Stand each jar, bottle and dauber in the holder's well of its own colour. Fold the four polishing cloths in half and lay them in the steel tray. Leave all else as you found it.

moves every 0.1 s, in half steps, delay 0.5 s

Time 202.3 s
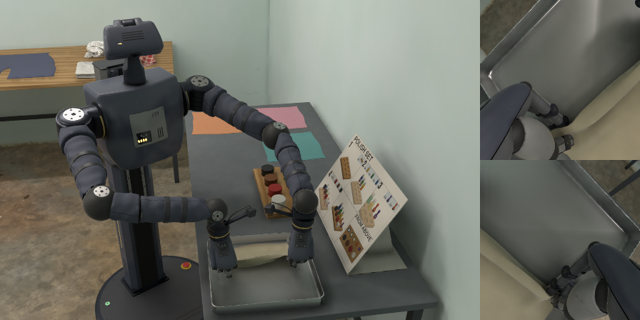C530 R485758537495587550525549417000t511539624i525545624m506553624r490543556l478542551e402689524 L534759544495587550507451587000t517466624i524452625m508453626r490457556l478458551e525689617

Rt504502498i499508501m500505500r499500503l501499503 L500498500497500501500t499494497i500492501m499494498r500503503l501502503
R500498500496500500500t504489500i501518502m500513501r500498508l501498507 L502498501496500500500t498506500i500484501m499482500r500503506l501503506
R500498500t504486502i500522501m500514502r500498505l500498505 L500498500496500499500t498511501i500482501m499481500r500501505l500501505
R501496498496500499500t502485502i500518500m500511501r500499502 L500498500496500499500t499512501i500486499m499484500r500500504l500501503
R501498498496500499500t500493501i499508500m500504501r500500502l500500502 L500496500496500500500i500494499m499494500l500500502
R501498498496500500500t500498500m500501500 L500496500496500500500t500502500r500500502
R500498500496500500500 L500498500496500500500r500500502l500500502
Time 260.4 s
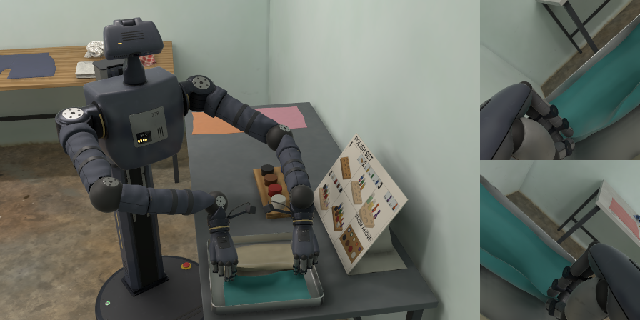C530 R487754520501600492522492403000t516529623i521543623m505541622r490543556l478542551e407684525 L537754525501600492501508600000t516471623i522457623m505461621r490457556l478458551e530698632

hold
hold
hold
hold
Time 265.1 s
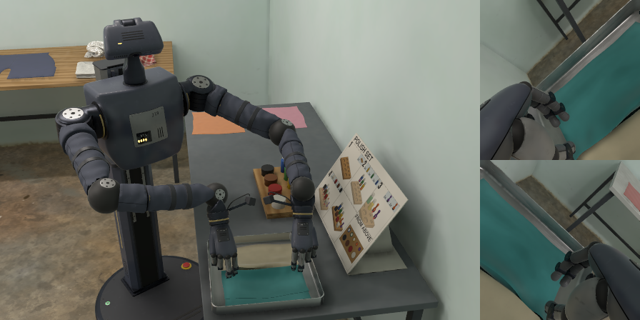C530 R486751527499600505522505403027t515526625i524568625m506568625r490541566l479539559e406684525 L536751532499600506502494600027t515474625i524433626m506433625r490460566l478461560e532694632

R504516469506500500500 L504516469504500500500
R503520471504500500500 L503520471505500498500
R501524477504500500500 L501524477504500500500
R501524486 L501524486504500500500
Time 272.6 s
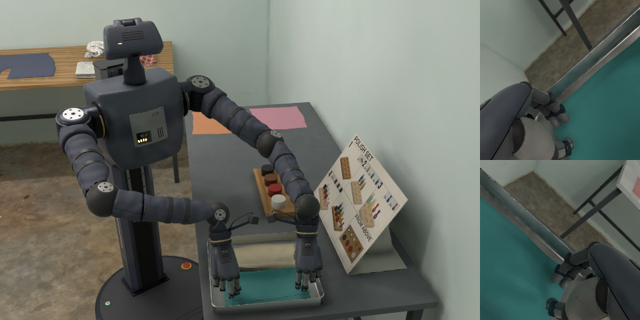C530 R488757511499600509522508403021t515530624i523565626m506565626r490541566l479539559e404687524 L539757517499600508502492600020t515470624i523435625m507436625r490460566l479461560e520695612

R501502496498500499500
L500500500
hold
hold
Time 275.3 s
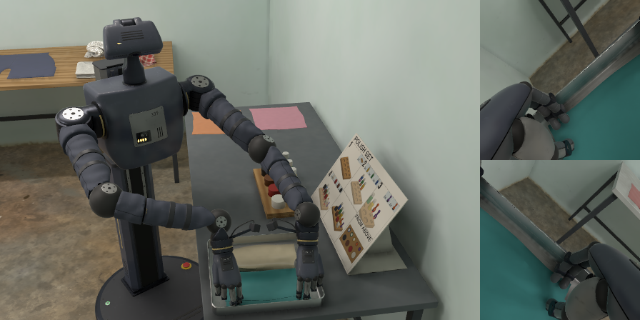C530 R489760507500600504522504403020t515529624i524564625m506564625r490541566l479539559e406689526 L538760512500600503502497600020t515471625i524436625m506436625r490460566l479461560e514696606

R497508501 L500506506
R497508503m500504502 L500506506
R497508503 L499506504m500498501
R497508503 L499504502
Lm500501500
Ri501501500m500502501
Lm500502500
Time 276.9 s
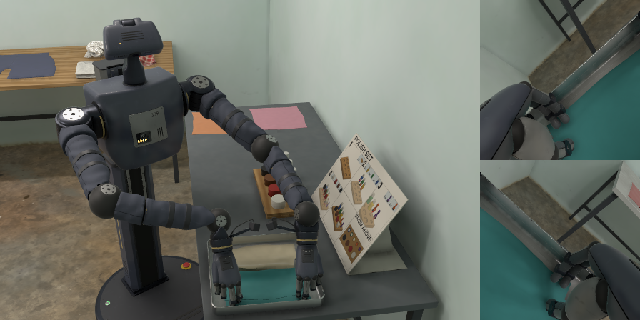C530 R489760509499600504522504403022t515529624i524565625m506566626r490541566l479539559e405689526 L538760514499600504502496600020t515470625i523436625m507436625r490460566l479461560e517697610

Li500499500
hold
Ri500500499m499501500 Lm500501500
Lt501496499i500502499m500503499r500500499l500500499
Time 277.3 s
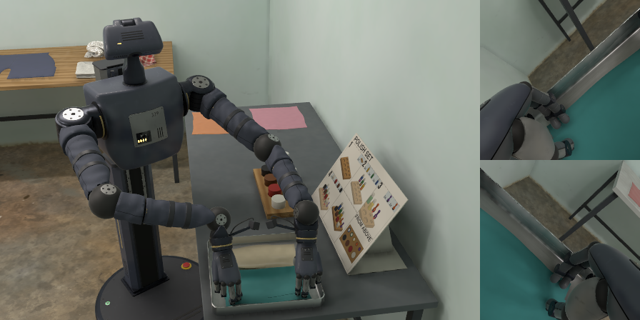C530 R489760510500600504522504403021t515529624i524564626m507564626r490541566l479539559e405689526 L538760515499600504502496600020t515471624i523436625m507436625r490460566l479461560e519698612

Lt501491498i500504499m500505498r500500497l500500498
Lt501488497i500506499m500506498l501500497
Lm500504499r500500497
Lt500496500r500500497l501500497
Lt500502501r500500497
Ri501501501 Lt499511503i500492502m501493502r500499504l500500502
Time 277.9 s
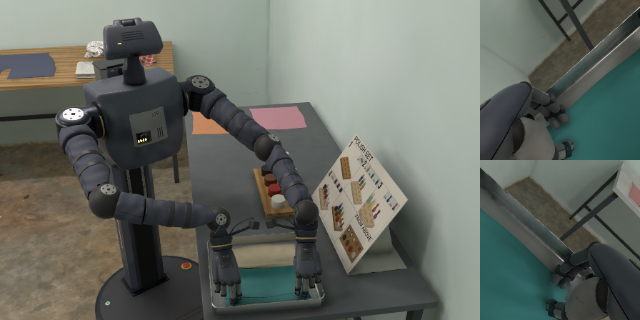C530 R489760510500600504522504403020t515529625i523564625m506564625r490541566l479539559e405689526 L538761516499600504502496600017t515469623i523437624m506438625r490460565l479461559e519698612

Li501491502r500499504
R497508501t500501500 Li501490502
R499510502 Lr500500502l500500502
Ri500501500 Li500495501
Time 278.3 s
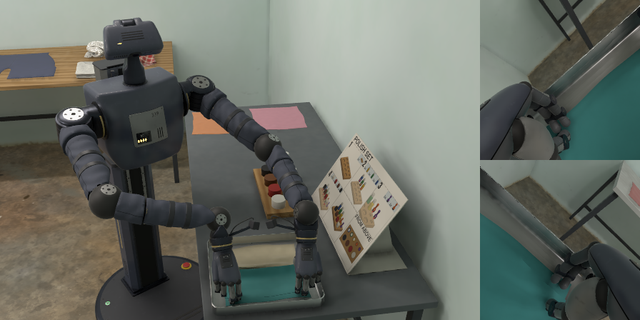C530 R489760510500600504522504403020t515529624i523564625m506564625r490541566l479539559e405689526 L538761516499600504502496600002t516460621i523442624m506442623r490460561l480461556e519698612

R498510499t500505500i500494500m500495500
R499512497
R499510497t500505500i500494500m500495500
R499510497i500498500 Li501498501
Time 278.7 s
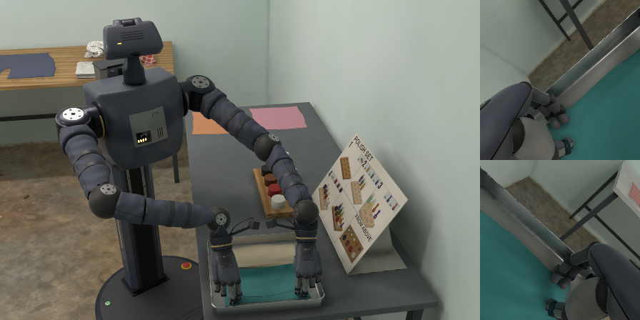C530 R489760510500600504522504403020t515529625i524564626m506564625r490541566l479539559e405689526 L538761516499600504502496600019t515469624i524435625m507436625r490460565l479461558e519698612

R500512496t500506498i499498499m500498499
R500510496t501510497i499496499m500496499r500500497l500500498 Li501499500
R498510495t501512496i499495498m500495498
R498510493r500500497l501500497 Li500500501
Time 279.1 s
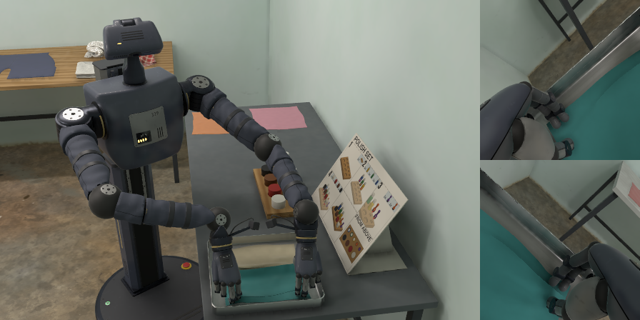C530 R489760510500600504522504403011t515533625i524558626m506559625r490541566l479539559e405689526 L538760516499600504502496600021t515470624i523434626m507435625r490460566l479461559e519698612

Rr500500497 Li500500501
Rl501501498
Rr500500497l500500498 Li500500499
Rl500500498 Li500501499
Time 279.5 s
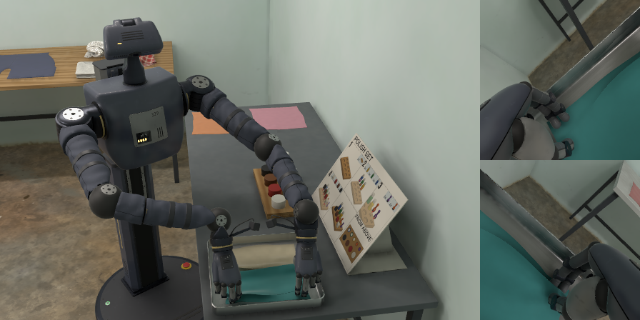C530 R489761509500600504522504403000t515540623i523554624m506555624r490541563l478539558e405690526 L538760516499600504502496600021t515470624i524434625m507435625r490460566l479461559e519698612

Rr500501497l500500498
Rl500501498
Rr500501498l500501498 Lm499500500
Rr499501498 Li499501500
Rl500501499
Rr500501499l500501499
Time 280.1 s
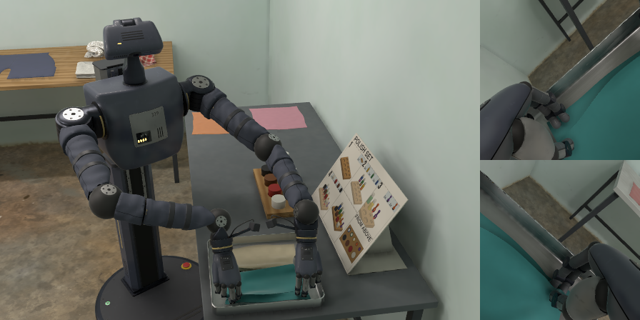C530 R489761509500600505522504403000t515541623i523554624m506554623r490541559l479540554e405690526 L538760516499600504502496600020t515470624i524435625m507435625r490460566l479461559e519698612

Rr500501499
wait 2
Lt500496500i500505500m501505500
L501504498
Li500505500
L501504496t500496500i500504500m500504500
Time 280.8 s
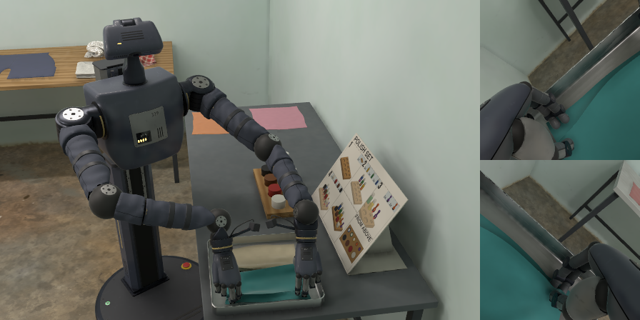C530 R489761509500600505522504403000t515541623i523554624m506554623r490543556l478542551e405690526 L538761516499600504502496600020t515470624i523436625m506435625r490460566l479461559e519698612

hold
Lt500499500i500501500m500501500
L503504497t500495499i500503499m499503499r500500499l500500499
Lt501491497i499505498m499505498r500500497l500500497
Lt501489497i499506498l501500497
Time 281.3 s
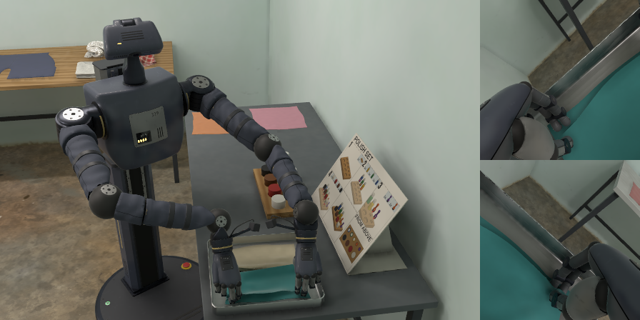C530 R489761509500600504522504403000t515541623i523554624m506554623r490543556l478542551e405690526 L538761515499600504502496600010t515466624i523442625m507441625r490460566l479461559e519698612

Lm500503499r500500497
L499502497m500502499r500500497l501499497
Lt500498499i500502500
Lt500499500i500502500m500501500r499500497l500500498
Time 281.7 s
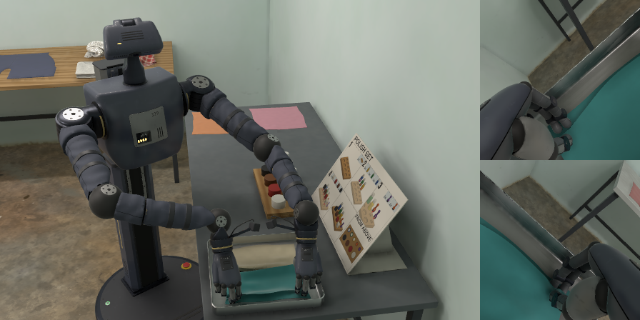C530 R489761509500600504522504403000t515541623i523554624m506554623r490543556l478542551e405690526 L538761515499600504502496600002t515462623i523445625m506445624r491460565l479461558e518698611

Lt500501500i500501500m500500501r499500497l500500498
Lt500502501m500499501r500499498l500499499
Lt500502501i500500501l500499500
Lt500502501i500499501m500499501r500499501l500500501
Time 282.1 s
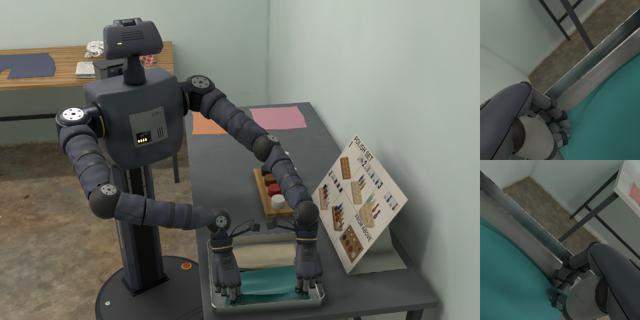C530 R489761508500600504522504403000t515541623i523554624m506554623r490543556l478542551e405690526 L538761515499600504502496600000t515457622i523447624m506447623r491460561l479460555e518698611

Lt500502501r499500502l500500502
Lr499500503l500501503
Lr500500503
Ll501500502
Lr500500502
Li501499500l500500501
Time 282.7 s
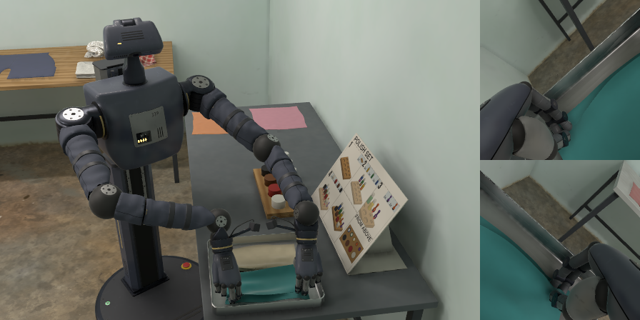C530 R489761508500600504522504403000t515541623i523554624m506554623r490543556l478542551e405690526 L538761515499600504502496600000t515459623i523448625m506446625r490459559l479460554e518698611

Lt500502500
R498508499t501505499i500498500m500500499r500500501 Lr500500501l500500501
Rt500498500i500503501m500504501r500499504l501498502
Rt500491501i501509501m500508502r500498508l501498506 Ll501500501
Rt500489502i501510501m500509502r500499506l501498508 Lt500501501
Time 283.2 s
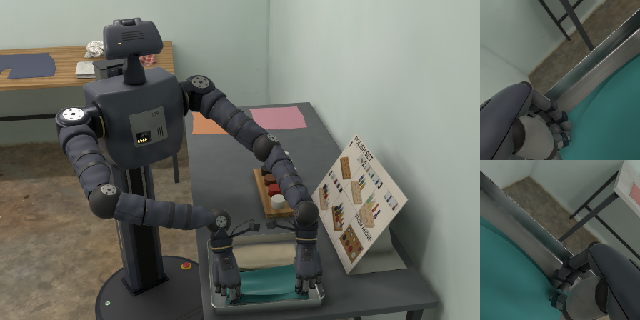C530 R489761508500600504522504403000t515541623i523554624m506554623r490543556l478542551e405690526 L538761515499600504502496600000t515460623i524448625m506447625r490459564l478460557e518698611

Rt500489502i501511502m500508502l500499506
Rt500491501i500509501m500507501r500500502l500500502
Rt500493501i500508501m500505501r500500502l500500501
Rm500504501
Rr500499501
Rt500504500i500502501m500501501r500499501
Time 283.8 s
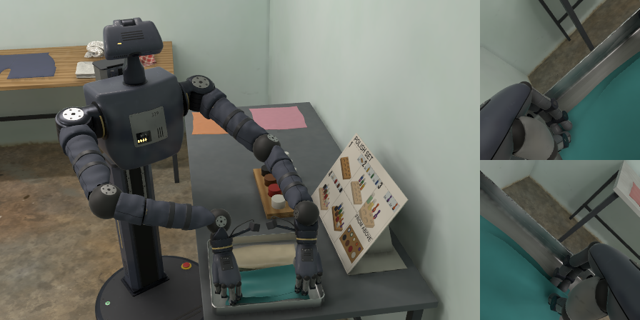C530 R489761508500600504522504403013t515533624i524560624m506561624r490541563l479539558e405690526 L538761515499600504502496600000t515460624i524448625m506447625r490459565l479460558e518698611

R497508501t501509498i500499500m500498500r500500499l500500498
Rt501513497i500496500m500496499r500500497l501500497
R499506502i500496499
R499506502t500504499i500498500r500500497l501501497
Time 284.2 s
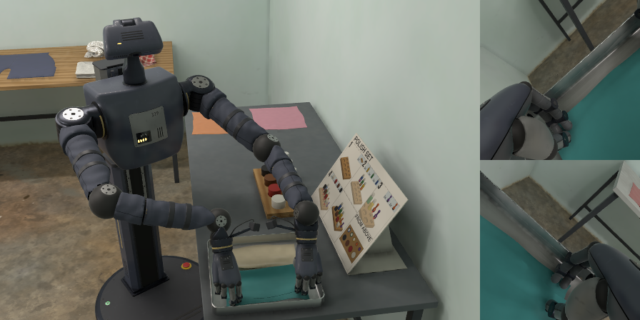C530 R489761508500600504522504403022t515528624i523565625m506565625r490541565l479539560e405690526 L538761515499600504502496600000t515460624i524447625m506447625r490459565l479460558e518698611

Rt500499500r500500497
Rt500496502i500502501m500501501l500500498
Rr500501498l500501498
Rt499497501r500501500l500501500
Rl500500501
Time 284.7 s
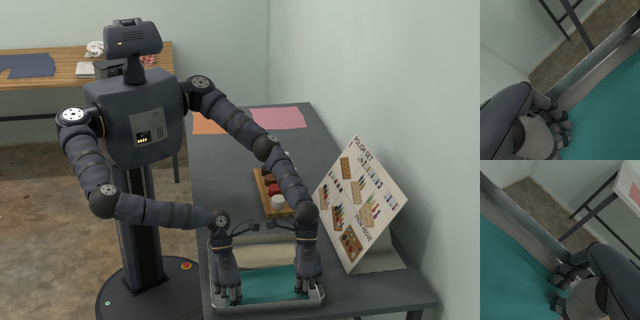C530 R489761509500600504522504403006t516540622i523561624m506561624r490540563l479539557e405690526 L538761515499600504502496600000t515460624i524447625m506447625r490459565l479460558e518698611

Rr500500502l500499502
Rt500498501r500499502l500499502
Ri501502501r500499502
Rr500500502l501500502
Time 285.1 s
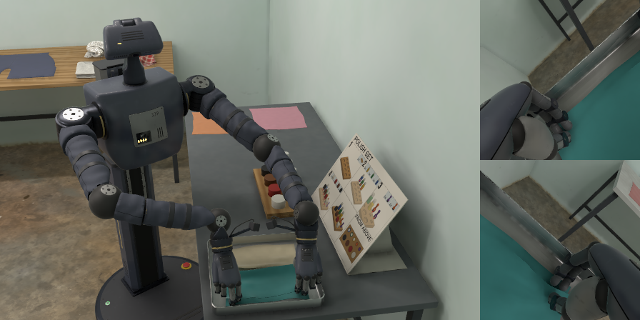C530 R489761509500600504522504403009t516537623i523561624m506561624r490541560l479540554e405690526 L538761515499600504502496600000t515460624i524447625m506447625r490459565l479460558e518698611

hold
L501500498
Rr500500501 L501496498
L501494498
L502492501
L500494500t500502500i500499500m500498500
L501496498t500505501i500494501m501494501r500500501l500500501
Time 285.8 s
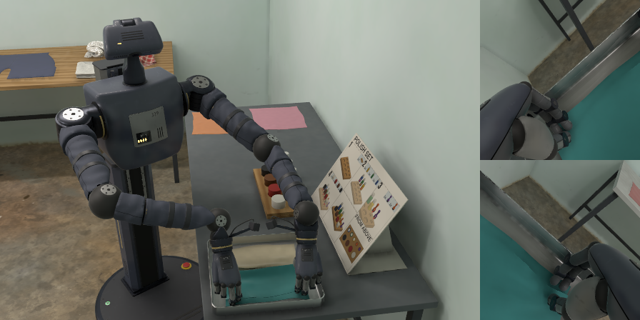C530 R489761509500600504522504403011t515536624i523561625m506561624r490541564l479540558e405690526 L538761515499600504502496600000t515460624i524447625m506447625r490459565l479460558e518698611

Rl500500501 L501498496t500509500i500490500m500491500
Lt500508500i500490500m500491500
hold
L501502498
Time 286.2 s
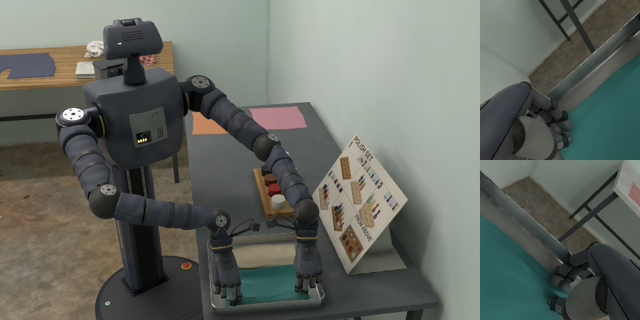C530 R489761509500600504522504403011t515536624i523561625m506561624r490541564l479540558e405689526 L538759515499600504502496600000t515462624i524447625m506446625r490459565l479460558e519697611

L501506498
L499508497
L500508500
hold
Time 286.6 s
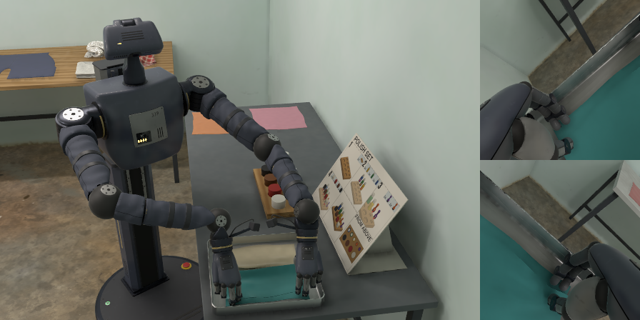C530 R489761509500600504522504403011t515536624i523561625m506561624r490541564l479540559e405689526 L538759514499600504502496600019t515470624i524436625m506436625r490459565l479461559e518697611

hold
hold
hold
hold
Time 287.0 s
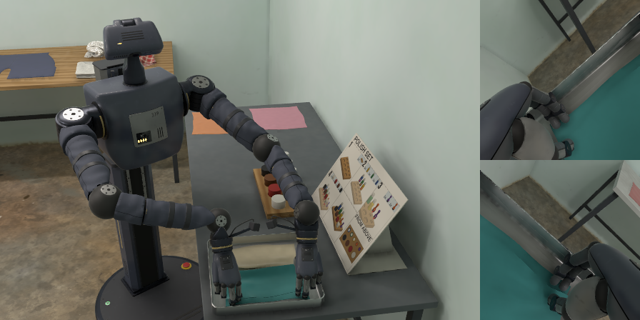C530 R489761509500600504522504403011t515536624i523561625m506561624r490541564l479540559e405689526 L538760514499600504502496600021t515471624i524435625m506435625r490459566l479461559e517697610

hold
L501502498
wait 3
L500502500
L499504502
hold
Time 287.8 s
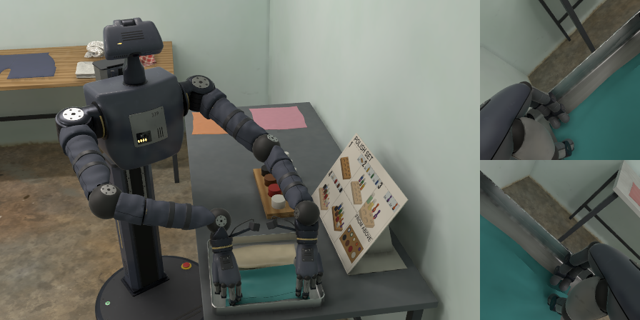C530 R489761509500600504522504403011t515536624i523561625m506561624r490541564l479540559e405689526 L538760514499600504502496600021t515471624i524435625m506435625r490459566l479461559e517697610

L501506503
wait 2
Lt501501500
hold
Lt500495500i500504500m500504500
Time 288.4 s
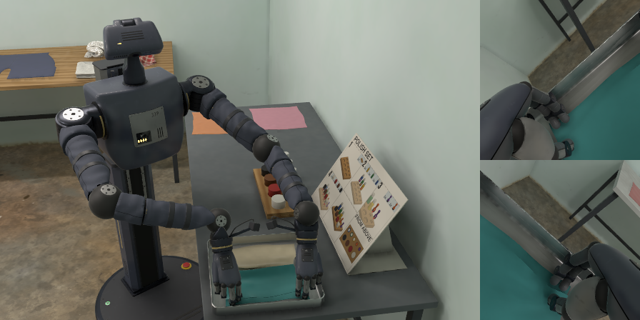C530 R489761509500600504522504403011t515536624i523561625m506561624r490541564l479540559e405689526 L538761514499600504502496600021t515471624i524435625m506435625r490459566l479461559e518698611

Lt500496500
L501504498t500496500i500504500m500504500
Lt500496500i500504500m500504500
L500506496t500496500i500504500m500504500
Lt500497499i500501500m500501500
L501504498t501493498i499503499m500503499r500500499l500500499
R500508500 L501504498t501489496i499505498m500505498r500500497l500500497
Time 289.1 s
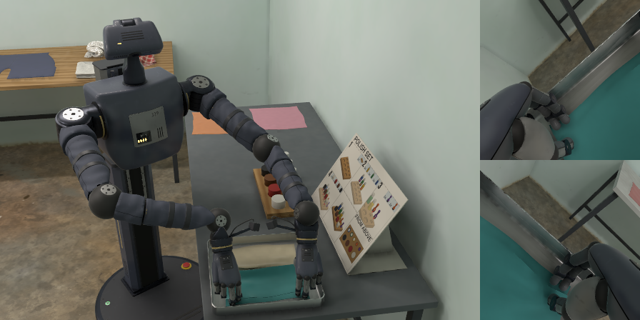C530 R489761509500600504522504403011t515536624i523561625m506561624r490541564l479540559e405690526 L538761515499600504502496600014t515468624i524439625m506439625r490459566l479461559e517698611

L501504496l501500497
Lt500493498r500500497
Lr500500497l501499498
Ll500500498
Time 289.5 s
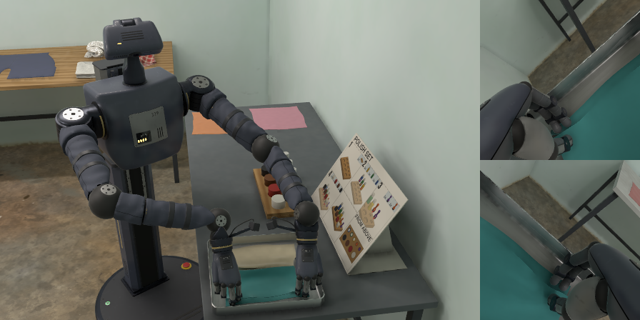C530 R489761509500600504522504403011t515536624i524561625m506561625r490541564l479540559e405690526 L538761514499600504502496600008t515465624i524442625m506442625r490459565l479461559e517697610

Lr500500497l500500498
Lt500494498l500500498
Lr500499497l500499498
Lr500500498
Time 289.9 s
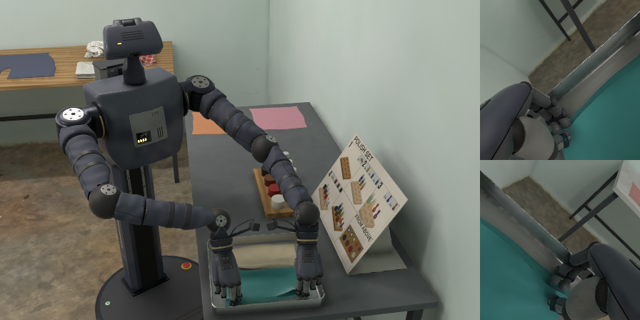C530 R489761509500600504522504403011t515536624i523561625m506561624r490541564l479540559e405690526 L538761514499600504502496600000t516459622i523444624m506445624r490459562l479460556e516697609

R499506502 L501502498t500498500i500501500m500499500r500500501l501500501
R499504502 L501500498t499505501i500496501m500495501r500501504l500501502
R500502500 L500498500t499509502i500494501m500493501l500501506
R500500500 Lt499510502i500494501
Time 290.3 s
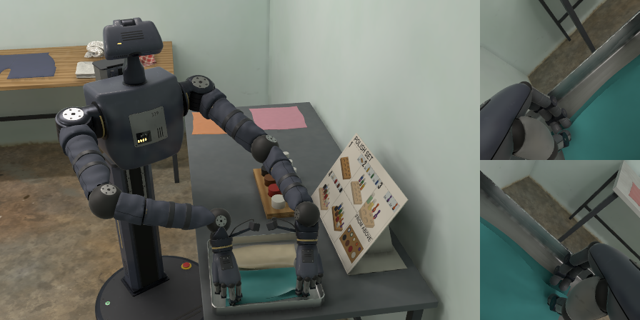C530 R489761509500600504522504403011t515536624i523561625m506561624r490541564l479540559e405690526 L538761514499600504502496600000t516459623i523444624m506445624r490459558l478460553e516697609

R499498502 Lr500500502
R499496502i500501500 L499496502t500503500r500500502l500500502
R499490502 L499492502t500502500r500500502
R499486502t500494500i500502500m500503500r500500502l500500501 L501486503t500501500r500500502
R498480506 L500478506t500499500r500500502l501500500
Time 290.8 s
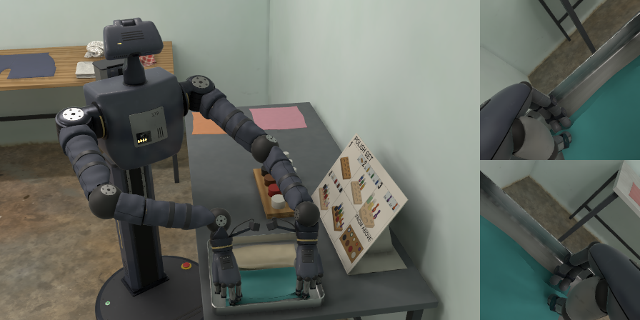C530 R489761509499600505522505403011t515536624i524561625m506562625r490541564l479540559e405689526 L538760514499600504502496600011t515465624i523440625m506439625r490460561l478461557e517697609

R498474510t500493500i500504500m500504500 L498472510t500504500i500495500m500495500r500500502
R499468514t500488500i500511500m500511500 L499468514t500512500i500487500m500487500
R498466516t500485500i500515500m500514500 L500466517t500516500i500484500m500484500
R497470518 L497468518i500489500
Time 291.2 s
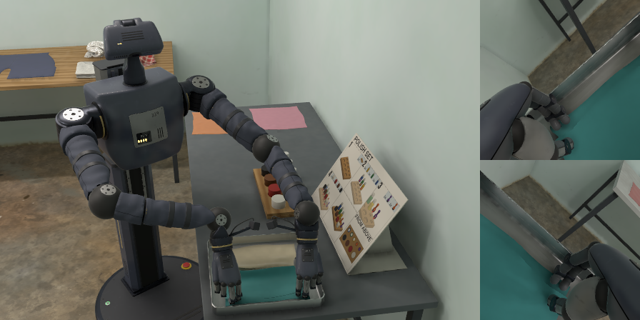C530 R489759509499600505522505403013t515535624i524562625m506562625r490541564l479540559e405689525 L538759514499600504502496600017t515470625i524437626m506438625r490460564l478461559e518697610

R498474516 L497472518
R499480513i500501500 L497480514
R500488511 L498488510
R500496506
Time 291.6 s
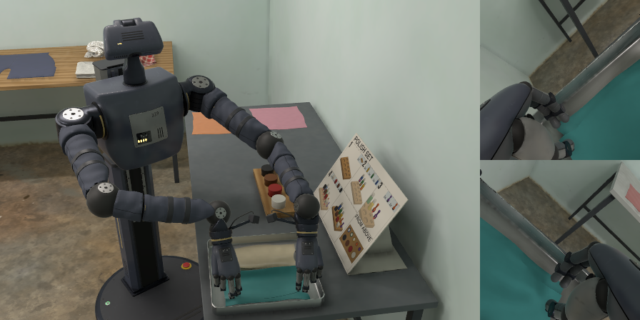C530 R488753512500600505522505403033t515523624i524571625m506571625r490541566l479540560e404686524 L538753516499600504502496600033t515477625i524429626m506429625r490460566l479461559e522695615

L501498503
hold
hold
R488492497498496499500e488486491 L488492504500496500500
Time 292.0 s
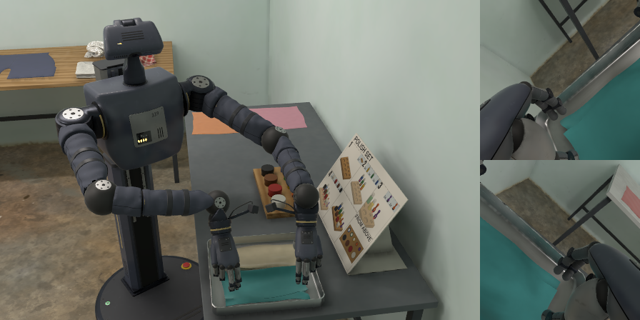C530 R488748515499600505522505403050t515514624i524579625m506579625r490541566l479540560e404684524 L537748520499600504502496600050t515486625i524421626m506421625r490460566l479461559e526694620

R476482495498492499500 L476482508498492499500
R463470490496488499500 L463472513496488499500
R451464487496486499500 L451464515496486499500
R443458486494482498500 L441458520496484499500e519486529
R439454485494480498500 L436454520494480498500e516484524
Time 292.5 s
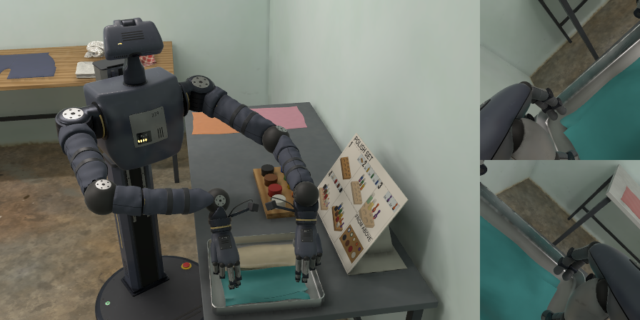C530 R488748515499600505523505403050t515514624i524579625m506579625r490541566l479540560e403683523 L537748520499600504502496600050t515486625i524421626m506421625r490460566l479461559e526694621

R436452483494480498500 L436452522494480498500e512486518
R436450483494480498500 L434452521494480500500
R436452483494480498500 L434452521494480500500
R438454484494480500500 L436454522496480499500
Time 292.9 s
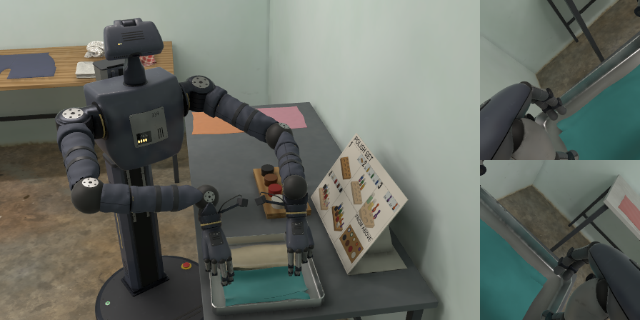C530 R479742513500600502531501405050t515514624i524579625m506579625r490541566l479540560e391678517 L529741523500600502492498600050t515486625i524421626m506421625r490460566l479461559e530692627

R444458484496482500500 L443458519496482499500
R453464488496486499500 L451464515496486499500
R465474491498490499500 L463474511498490499500
R479482494498492499500 L476482508498492499500
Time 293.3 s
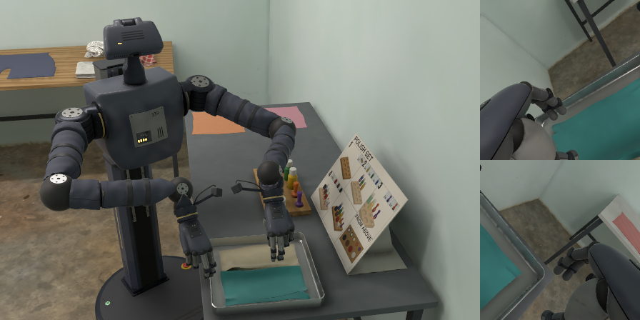C530 R466731509502600497545496411050t515514624i524579625m506579625r490541566l479540560e372672514 L515731527502600497478504597050t515486625i524421626m506421625r490460566l479461559e532690629

R491492496
hold
hold
L500500500
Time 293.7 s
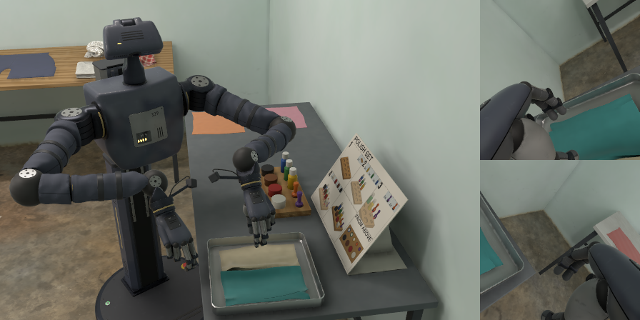C530 R454723506504600493556492417050t515514624i524579625m506579625r490541566l479540560e358669514 L503722531504600493466507594050t515486625i524421626m506421625r490460566l479461559e531689627

hold
hold
L497500501
hold
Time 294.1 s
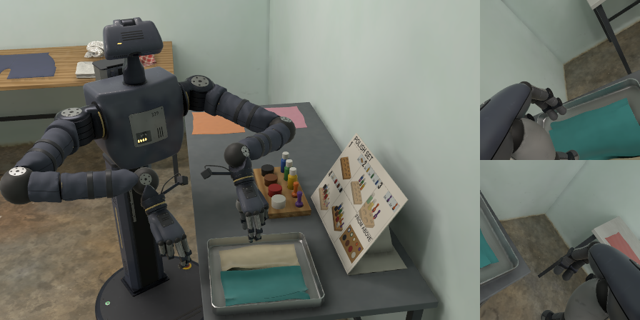C530 R453721505504600493558492419050t515514624i524579625m506579625r490541566l479540560e356668514 L501721531504600493463508593050t515486625i524421626m506421625r490460566l479461559e531689626

hold
hold
B500500501
B500500504
B500500509
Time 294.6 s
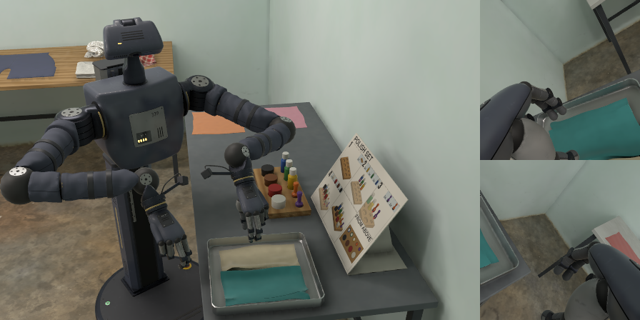C530 R453721505504600493558492419050t515514624i524579625m506579625r490541566l479540560e356668514 L501721531504600493464508593050t515486625i524421626m506421625r490460566l479461559e531689626

B500500515
B500500521
R501498503 B500500525
B500500530
L502498501 B500500534
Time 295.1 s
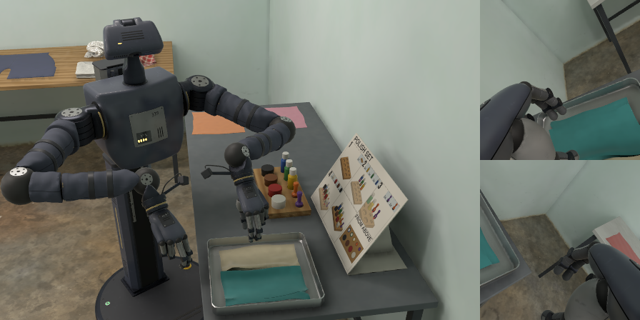C530 R454721506504600493559492419050t515514624i524579625m506579625r490541566l479540560e358668514 L502721532504600493463508592050t515486625i524421626m506421625r490460566l479461559e531689628

B500500539
R502500501 B500500543
L501500503 B500500548
B500500552
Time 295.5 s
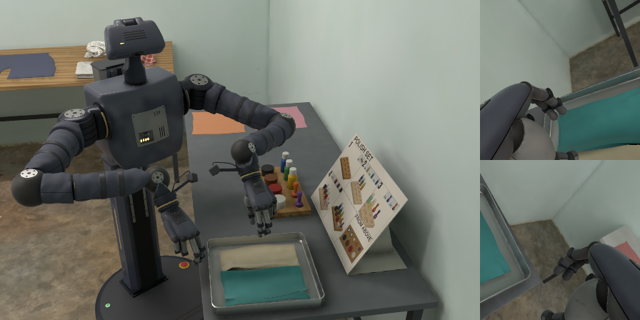C530 R464721510505600493564492424050t515514624i524579625m506579625r490541566l479540560e367668511 L510721540505600493456508589050t515486625i524421626m506421625r490460566l479461559e532689637

B500500556
B500500560
B500500564
R502500501 B500500567
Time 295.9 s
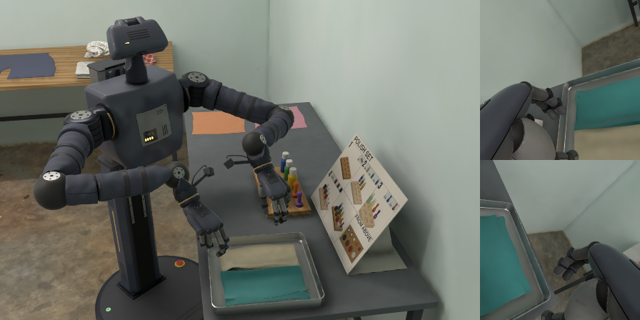C530 R480721519506600494573492433050t515514624i524579625m506579625r490541566l479540560e384668507 L522721554505600494445508583050t515486625i524421626m506421625r490460566l479461559e532689654

B500500570
B500500573
B500500576
L500500503 B500500578
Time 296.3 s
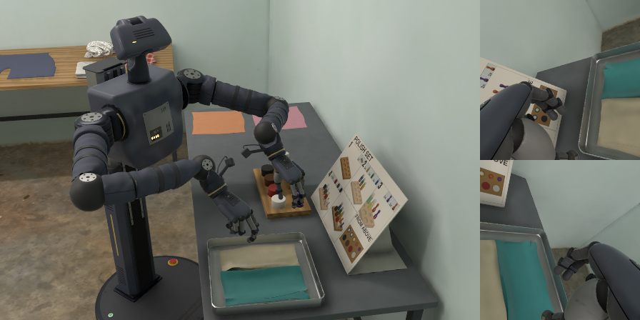C530 R501721534507600495584492447050t515514624i524579625m506579625r490541566l479540560e408668506 L536721577506600495431508572050t515486625i524421626m506421625r490460566l479461559e528689676

B500500580
B500500582
R498498501500498500500 B500500584
B500500586
